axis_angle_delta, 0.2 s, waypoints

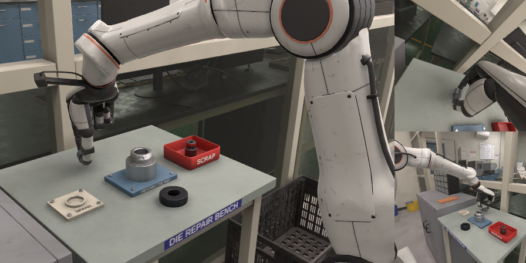R 707 -54 46, 1 1 -100, 88 -48 0, 18, tips 21 39 176, 22 95 178, 9 61 92, -14 58 82, -31 58 74. Camera -9 507 453, 54 -76 -37, -80 -59 4

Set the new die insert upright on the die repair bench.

position: 0.1 -0.8 0.0; rotation: -0.06 0.03 -1.00 9.0; gripper: 0.3; thumb: 0.2 1.6 -0.4; index: 0.2 -1.6 -0.4; middle: 0.0 0.1 -0.2; ring: 0.0 0.1 -0.2; little: 0.0 0.1 -0.2
